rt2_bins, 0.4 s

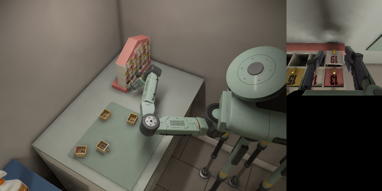R 764 -262 77, 59 -15 -79, 24 97 0, 58. Base. Camera 406 774 1255, 18 -62 -76, -97 -26 -1

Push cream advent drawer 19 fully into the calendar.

0 131 113 129 128 128 128 132 128 128 128
